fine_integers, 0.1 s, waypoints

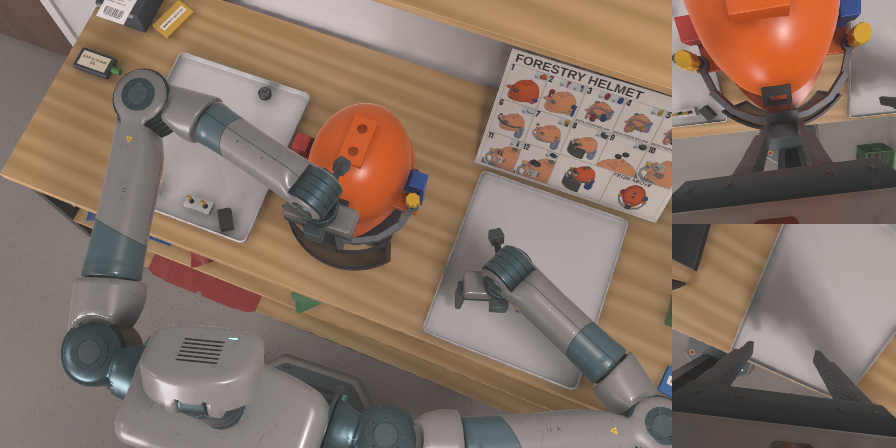R 425 -361 98, 0 0 -100, 25 -97 0, 111. L 425 -20 223, 1 0 -100, -3 -100 0, 48. Base. Camera 28 -255 1657, 28 15 -95, 32 -95 -6
42518,-36052,9790,-31165,-3934,33,11101,42492,-1982,22312,31370,-497,187,4753,0,0,0

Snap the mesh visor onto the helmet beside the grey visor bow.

42498,-35983,9825,-31167,-3934,39,11101,42528,-2006,21284,31261,-529,-1,3770,-1,-20,-1
